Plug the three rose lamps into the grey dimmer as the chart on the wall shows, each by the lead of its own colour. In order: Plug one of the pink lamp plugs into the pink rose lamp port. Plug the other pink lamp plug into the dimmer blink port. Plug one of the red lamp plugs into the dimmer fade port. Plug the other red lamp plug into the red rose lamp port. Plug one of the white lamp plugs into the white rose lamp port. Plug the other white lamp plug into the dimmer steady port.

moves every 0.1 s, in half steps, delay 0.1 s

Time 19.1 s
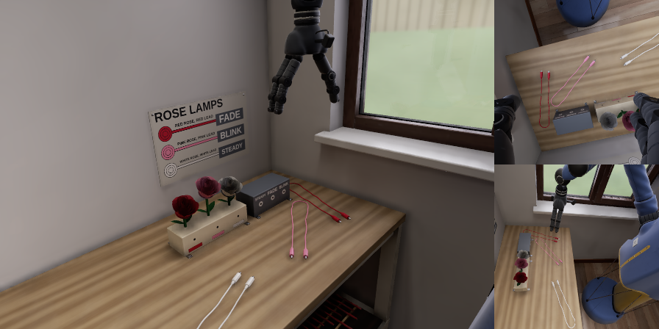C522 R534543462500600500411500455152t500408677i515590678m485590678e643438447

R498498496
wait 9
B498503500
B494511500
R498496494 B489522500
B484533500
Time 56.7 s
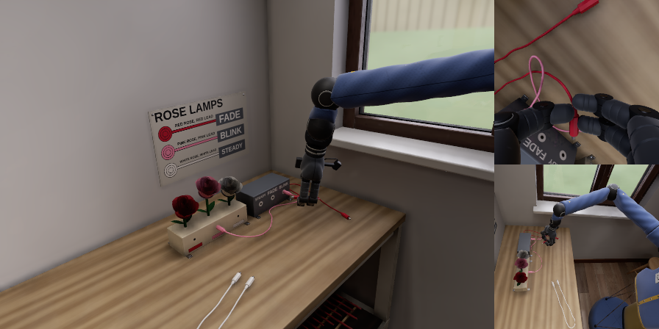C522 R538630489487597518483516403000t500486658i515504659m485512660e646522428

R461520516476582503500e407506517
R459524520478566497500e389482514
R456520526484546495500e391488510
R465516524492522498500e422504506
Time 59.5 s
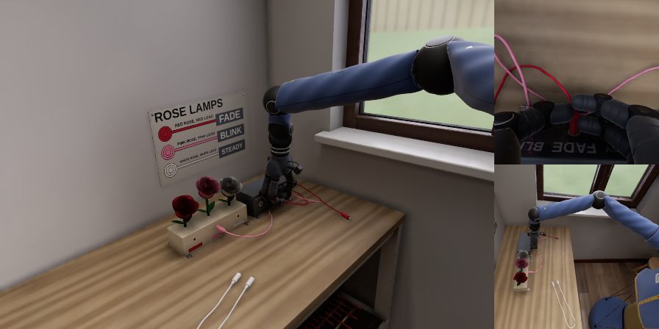C522 R520638503497600503426500432000t500486659i515503660m485512661e601522432

R502496494
hold
hold
Rt500506497i500498498m500495497
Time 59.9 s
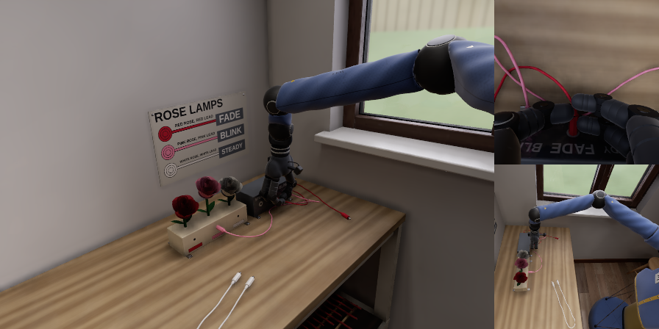C522 R520638503497600503427500432000t500485659i515503660m485511661e603521432

R500496496t500500498i500506499m500501498
Rt500494499i500516500m500508499
R500496496t500491500i500517500m500510500
Rt500491501i500513501m500510501
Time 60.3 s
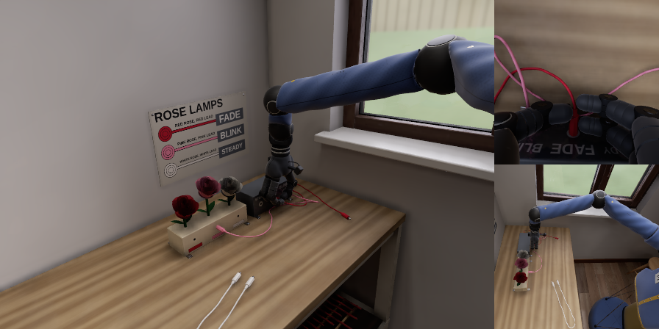C522 R520638503497600503427500432009t500482658i515512659m485515659e603521432

Rt500496500m500505500
Rt500499500m500502500
hold
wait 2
R504488494
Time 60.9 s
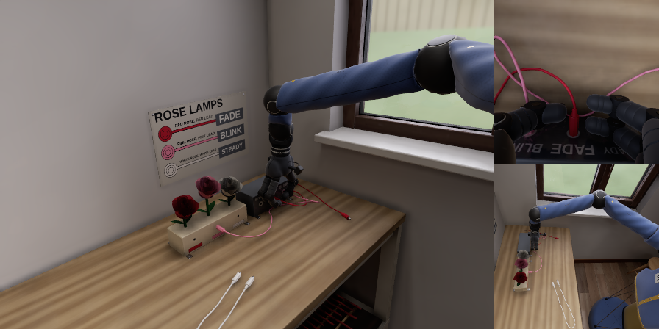C522 R520638503497600503427500432023t500476659i515521660m485522660e603521432

R513472487
R527460482506488502500
R539454478514470505500
R551456477520448503500
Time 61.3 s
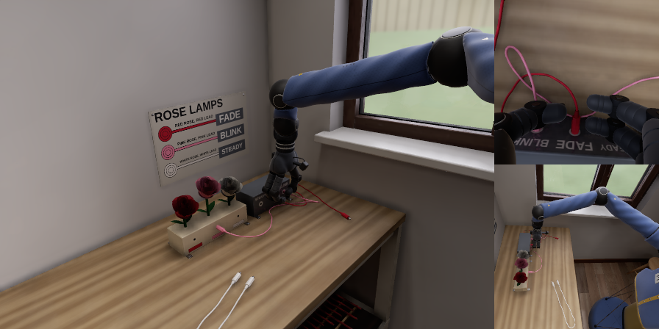C522 R524632500496600506431502427023t500476659i515522660m485522660e610518432

R553462477524430501500e601458488
R555472481524420497500
R555478483521416491500
R555484485517414485500
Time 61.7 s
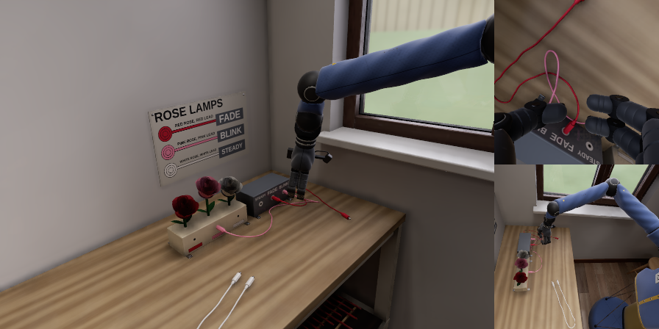C522 R536625496490597520479517404023t500476659i515522660m485522660e633508429

R555488487515414481500e549470483
R555494487511414479500e535468484
R553496487507412476500e525474487
R551500489503412476500e517474489
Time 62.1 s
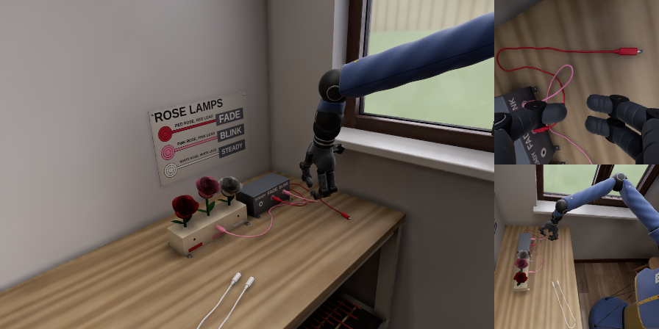C522 R548623494490597523545525414023t500476659i515522660m485522660e644501425

R553506491501414476500
R550510493497414476500
R546514493491412477500
R543520492487412479500e468482502
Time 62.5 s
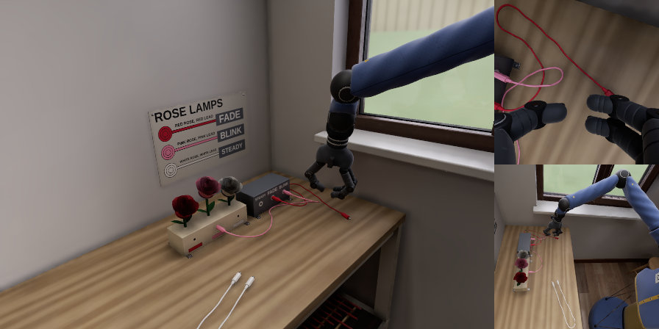C522 R559626492494598516591512462023t500476659i515522660m485522660e647495422

R541526492483414481500
R534526496483420485500e461510512
R528532496485428489500e483548519
R520534497488448493500e501564518
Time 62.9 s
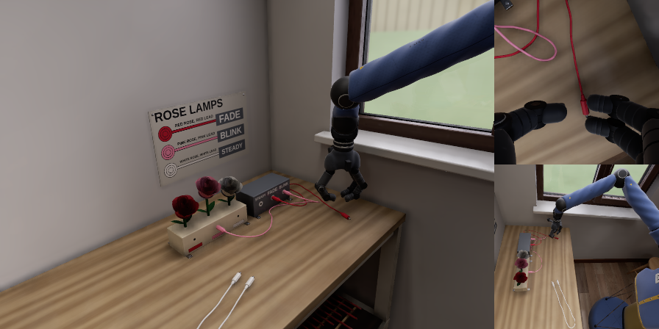C522 R568632491500600502597499523023t500476659i515522660m485522660e641492423

R512534497494472498500e507560514
R506522496498488500500e505544510
hold
R498496498
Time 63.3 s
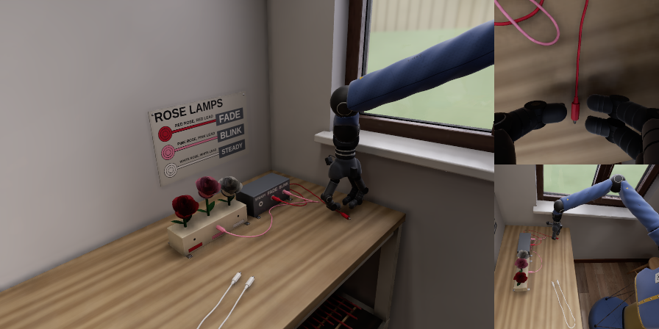C522 R571639490501600498591500542023t500476659i515522660m485522660e643503426

hold
hold
R498516500e496530508
R496532502e497552512
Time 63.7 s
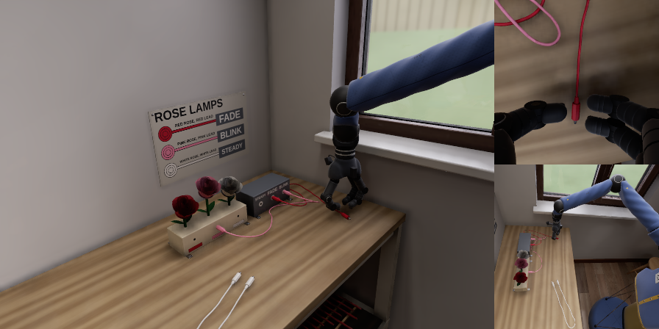C522 R570639491501600498591500542023t500476659i515522660m485522660e643503426

R496534502e499550510
R498524498502500500500e502544508
R498514496e502536506
R500508498e502528504
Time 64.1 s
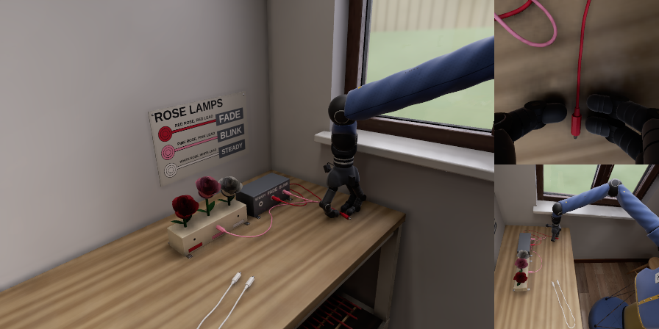C522 R570646491502600498591499542023t500476659i515521660m485522660e644512428

R500506498e498520504
Re494514504
Ri500501501
hold
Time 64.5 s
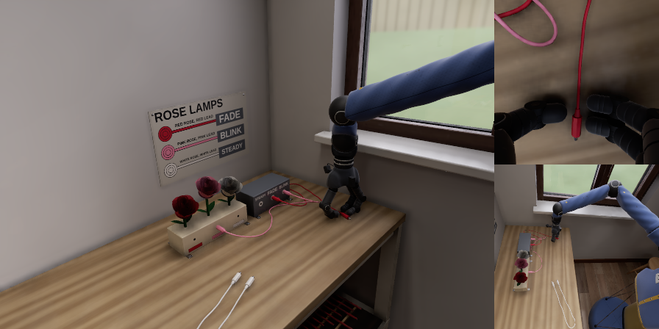C522 R570646491501600499591499542023t500477658i515521659m485522660e645515428

Rt500504501i500497501m500496501
Rt500505501i500496501
Rm500496501
Rt500503501i500496501m500495501
Rt500503500i500496500m500495500
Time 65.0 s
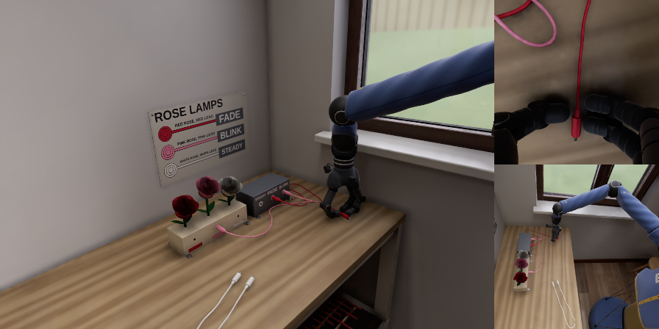C522 R570646491501600499591499542016t500480658i515519659m485519660e645515428

Ri500496500m500495500
Rt500503500i500496500m500495500
Rt500503501i500496501
Rt500498501i500496501m500501501
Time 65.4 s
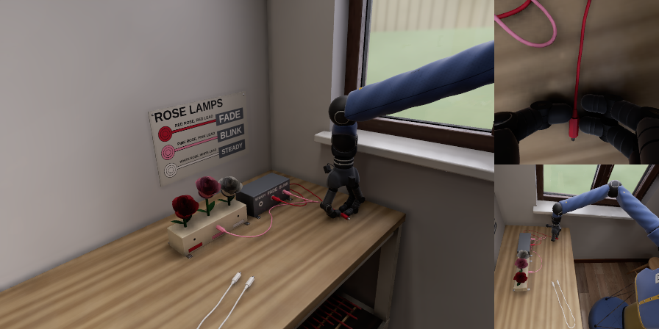C522 R570647491501600499591499542008t500484658i515514659m485513659e645515428

Ri500496501
Ri500496501
Ri500496501
Rt500502500i500501500m500499500
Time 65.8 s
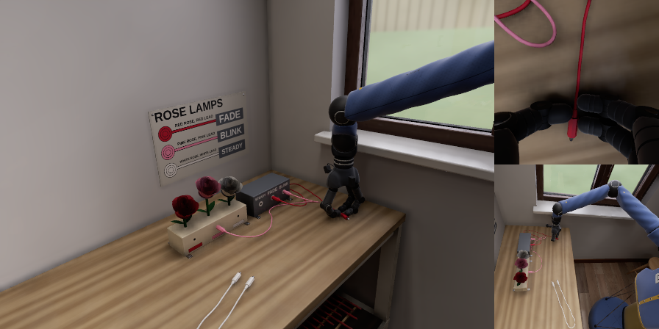C522 R570647491501600499591499542005t500483657i515509659m485512659e645515428

Rt500504499i500500499m500497499
R498500496t500506498i500498499m500495498
R494486494500502500500
R489466489500508500500
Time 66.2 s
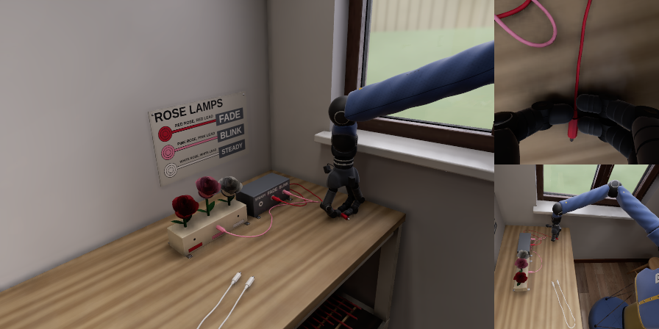C522 R570647491501600499591499542003t500485657i515508658m485512659e645515428

R473448478504528502500m500496499
R456442467510550505500t500502500i500499500m500497499
R444448459514562507500m500496499
R434454454515568511500t500504498i500498499m500495498
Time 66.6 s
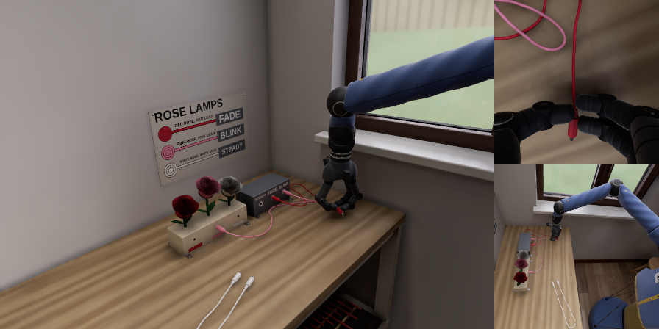C522 R564638487500600502598500522001t500486657i515507659m485512660e647512427

R425462450513570515500t500505498i500497499
R419468447509570519500m500494498e498508502
R415474443505572522500t500505498e488512505
R415478441501572524500i500497498e482514507
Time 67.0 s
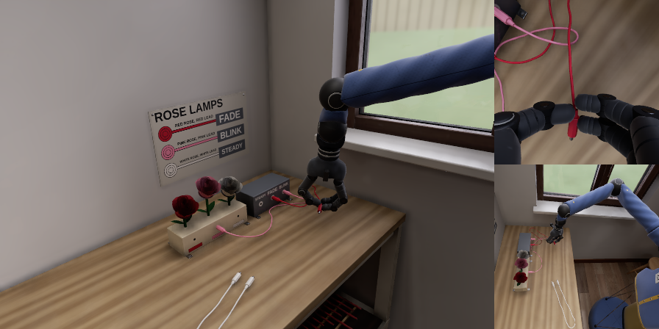C522 R548630478494599514595510470000t500486658i515507659m485512660e649512426

R413482441497572524500t500506497
R411486443495570524500
R409490443491570522500m500493497
R409494443489570521500e449522513
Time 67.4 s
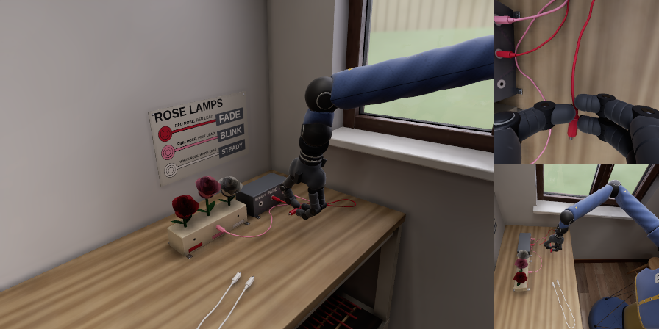C522 R529626466486597519563524426000t500487658i515507659m485512661e643515428

R409498443487570521500e441522513
R409502443485568519500e433526512
R407506445485568515500e421528512
R407510447483568513500e413528509
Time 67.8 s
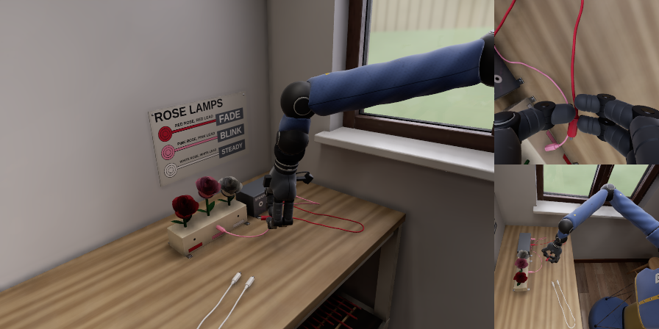C522 R511626455482596519519523404000t500487658i515507659m485512661e629519431

R405512449479568509500
R407516451478568505500e384514499
R406520457480566497500e368490490
R408522461480562493500e361476482
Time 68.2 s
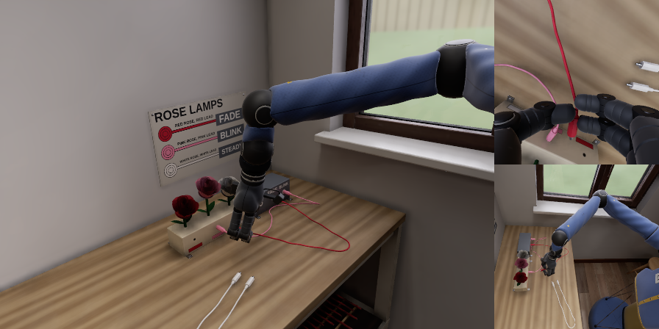C522 R488630443484598514461507408000t500487658i515506659m485511661e606523432

R415526473484548491500e367468474
R427524488488530493500e387480474
R446518501494514496500e421500479
R465512508
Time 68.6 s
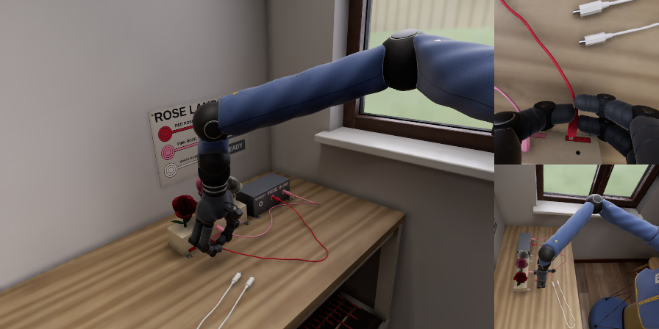C522 R469636438494600506431500428000t500487658i515506659m485512661e578517428

R484506507t500505498i500498499m500494497
Rt500503499i500499500m500496498
Rt500502499
hold
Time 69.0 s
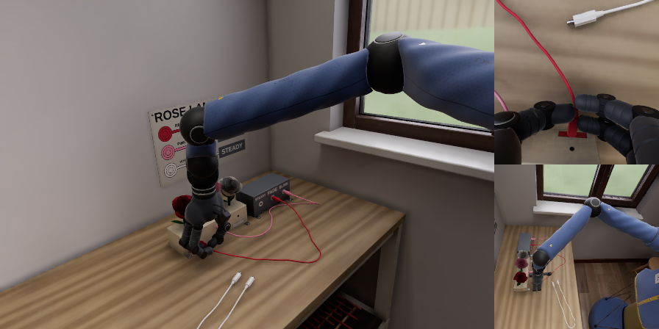C522 R465638440495600505430500429000t500487658i515507659m485512661e572518426

hold
R496496504498492496500
R492496508496486494500
R487496509496490496500
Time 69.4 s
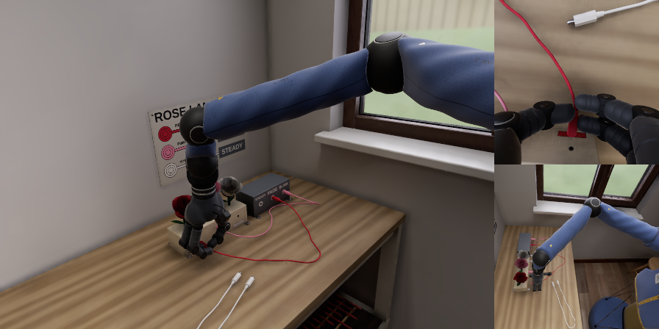C522 R464638440495600505431500427000t500486658i515507659m485512661e571518426

R487498509498496498500
R489498509
R492496506
R494496504
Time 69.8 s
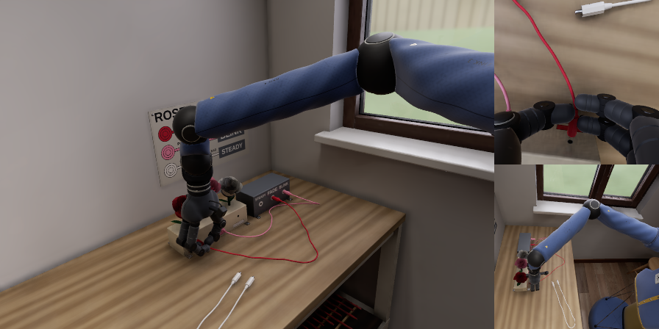C522 R462638442497600502435500424000t500486658i515507659m485512661e567518424

R494496504
R492494504
R492494506
R490494507t500504498m500495498
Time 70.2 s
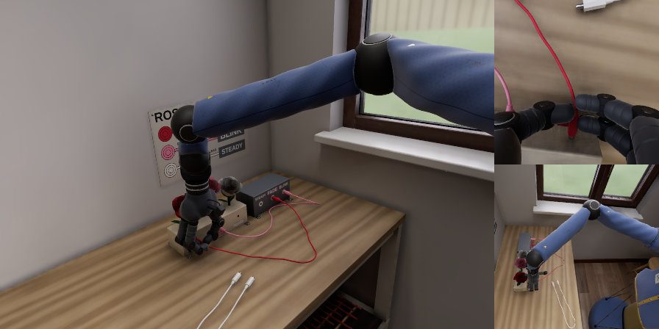C522 R461637444497600502435500424000t500486658i515507659m485512661e565518424

R488494507i500498499
R488496507t500505497m500494497
R487498509t500506497i500497499
R487500511m500493497
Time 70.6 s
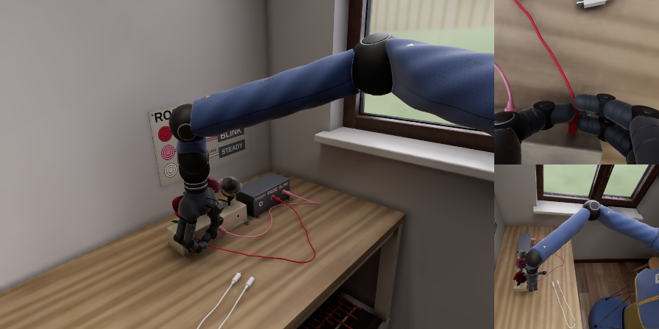C522 R460637444498600502435500424000t500486659i515506659m485512661e564519423

R487502509
R496500500
R504496492i500497498
hold
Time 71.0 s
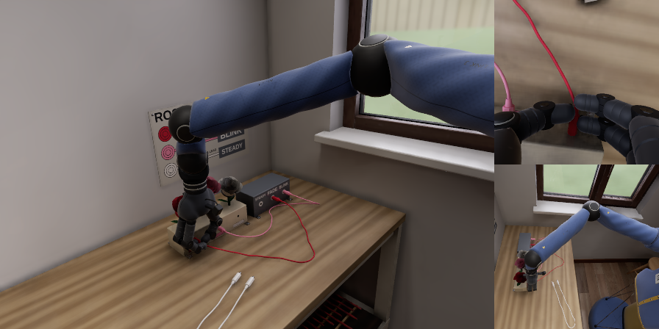C522 R460638445497600503435500424000t500486659i515506660m485511661e564519423

R502494494
Rt500505497m500494497
Ri500498499m500495498
R500496498
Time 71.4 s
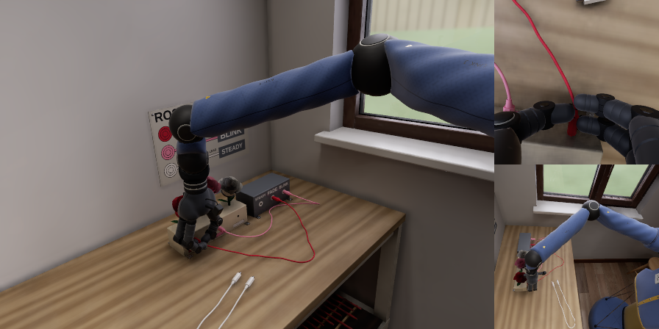C522 R460637445497600503435500424000t500486659i515506659m485511661e565519424

hold
Rt500503498i500499499m500496498
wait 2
Rt500501499i500502500m500498498
Rt500495500i500509501m500505499
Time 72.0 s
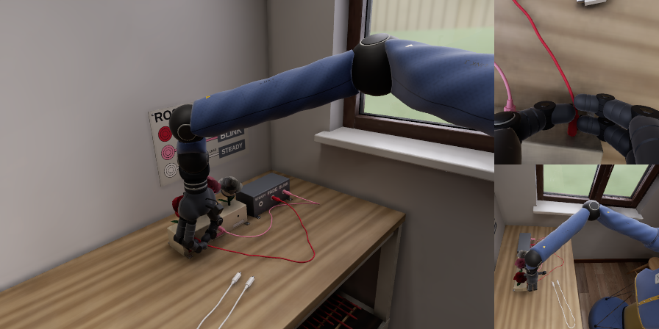C522 R460637445497600503435500424000t500487658i515506659m485511661e565519424

Rt500490502i500515501m500510499
Rt500490502i500514501m500510500
Rt500494500
hold
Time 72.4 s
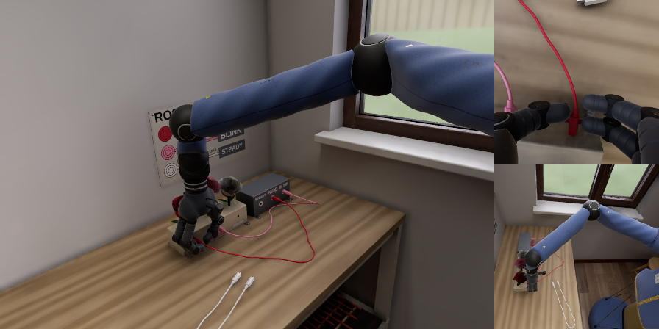C522 R460637445497600503435500424018t500479660i515518660m485519660e565519424

hold
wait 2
R500496496
R507484488
R515470481502500502500e520472503
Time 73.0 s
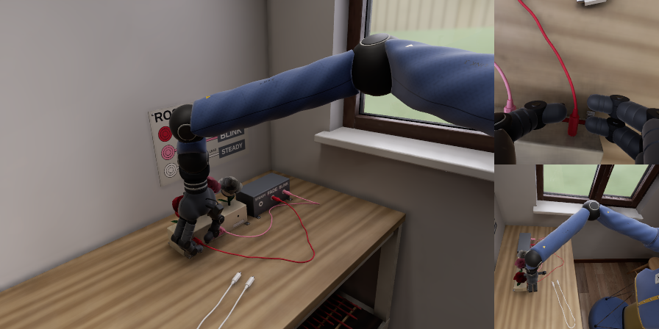C522 R460637445497600503435500424023t500476659i515522661m485522660e565519424

R524462473513506513500e555452511
R530462466523512525500e593460521
R534466462530520538500
R534472462533528548500
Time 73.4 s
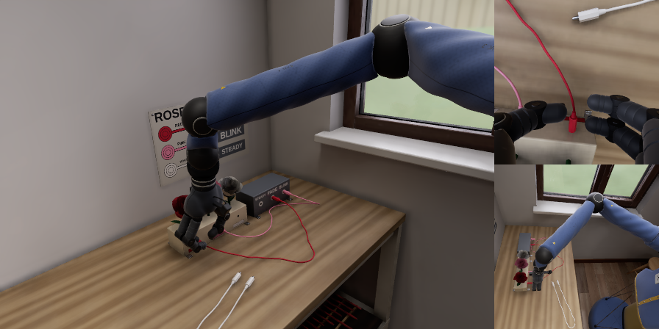C522 R465630440488599513431501427023t500476659i515522661m485522660e577510426

R539478456529534554500
R541480450521540555500e597534518
R547484443505548550500e575536512
R554490435487556545500e556538509
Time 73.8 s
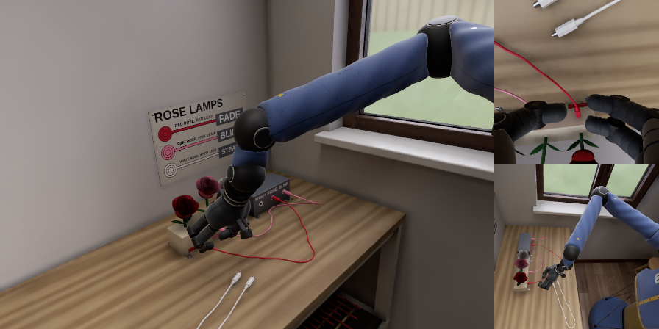C522 R472625431461583540417487446023t500476659i515522661m485522660e601513431

R554502437470558530500e526526505
R545512444455556509500e502510502
R537518454446552493500e484500499
R530526464441550475500e458494496
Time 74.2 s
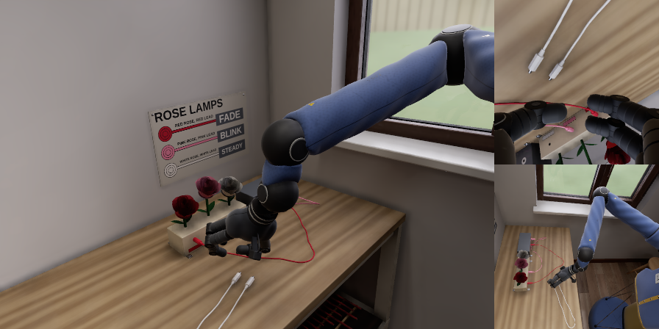C522 R483625418460582541409461489023t500476659i515522661m485522660e607517432

R526530471440546461500e442492495
R517534475446542459500e425470488
R513536481460536466500e421456481
R507534488477524479500e449480489
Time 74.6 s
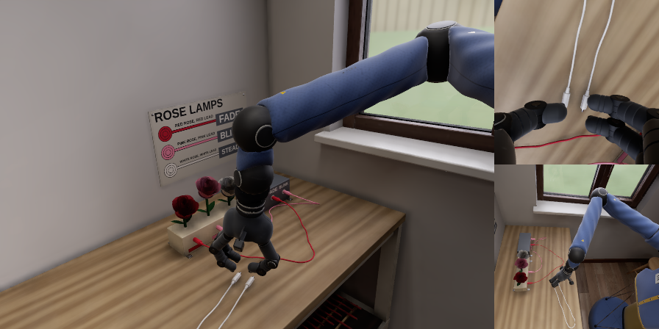C522 R490631412486598516406482530023t500476659i515522661m485522660e596513430

R504530492490512491500
R504518496
hold
hold
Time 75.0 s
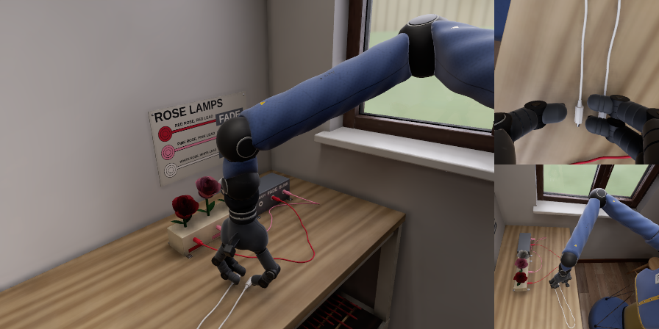C522 R492639409500600502411499545023t500476659i515522661m485522660e589512429

hold
hold
R500510500
R500522502500502500500
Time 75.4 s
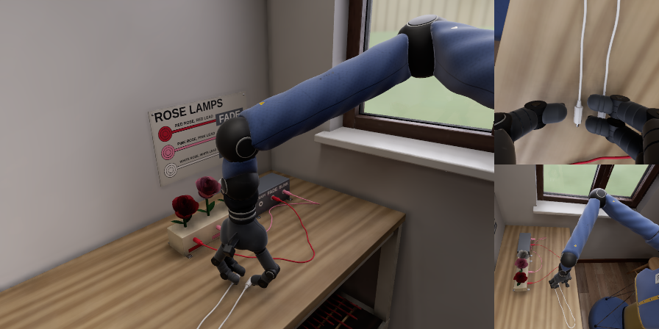C522 R491639409500600502411499545023t500476659i515522661m485522660e589512429

R500524500
R500520496
R508512492
R515504489
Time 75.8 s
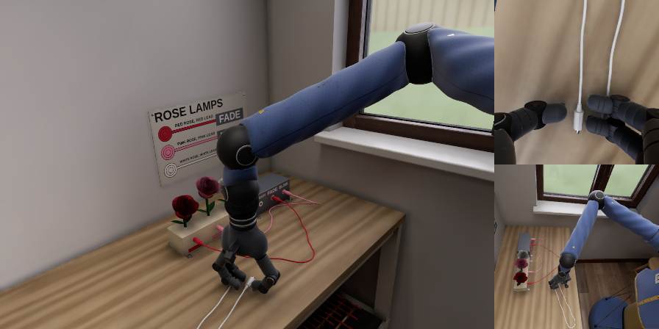C522 R492644410500600502411499546023t500476659i515522661m485522660e588515430

R517502489
R515504491
R512506493
R511506491e502504500
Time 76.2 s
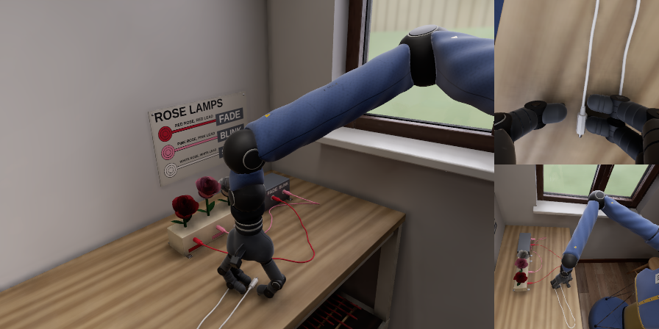C522 R495645408500600502411499546023t500476659i515522661m485522660e591516430

R506506492
R504504496
hold
hold
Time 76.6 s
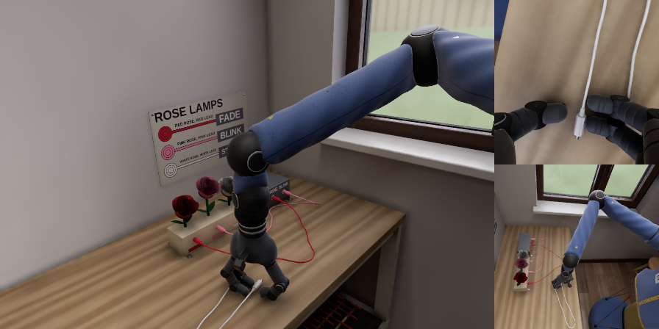C522 R497646407500600502411499546023t500477658i515522660m485522660e592516430

Rt500499501
Rt500505501i500496500m500496500
Ri500495500m500495500
Rm500495500
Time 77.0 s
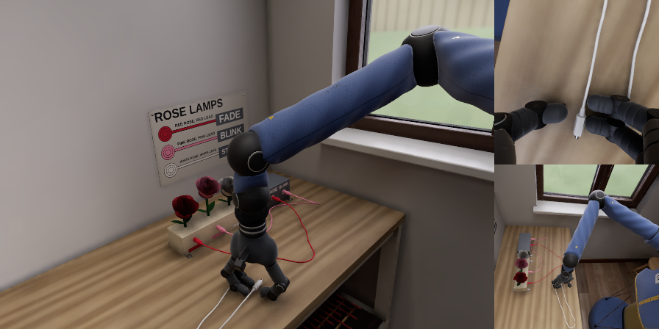C522 R497646407500600502411499546022t500477658i515522660m485522660e592516430

Rt500503500i500496500m500495500
Ri500496500m500495500
Ri500496500m500495500
Rt500503501i500496501m500495500
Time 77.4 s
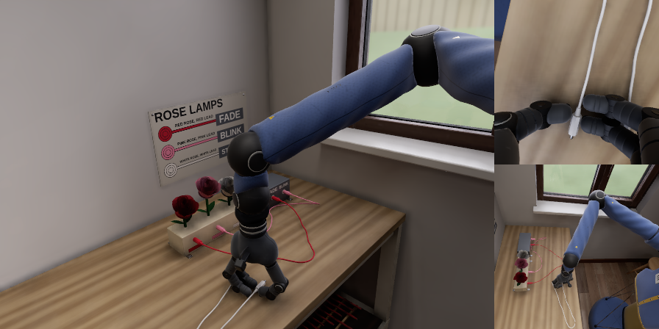C522 R497646407500600502411499546010t500483658i515516659m485515660e592516430

Ri500496501m500495500
Rt500498501i500496501m500501500
Ri500495500
Ri500495500
